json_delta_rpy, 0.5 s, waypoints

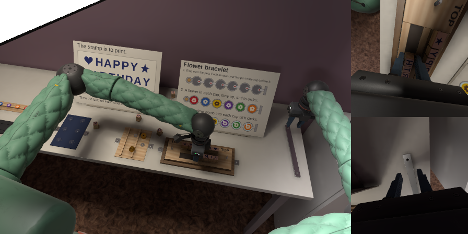R 841 -666 866, 0 0 -100, 12 -99 0, 36. L 585 -267 839, 0 0 -100, 100 7 0, 27. Camera 58 -281 1724, 62 13 -78, 24 -97 3

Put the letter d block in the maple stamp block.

{"right": {"position": {"x": 0.0, "y": -0.1, "z": -0.2}}, "left": {"position": {"x": -0.6, "y": 0.2, "z": 13.0}, "rotation": {"roll": -0.1, "pitch": 0.2, "yaw": -0.7}, "grip": 0.33}}
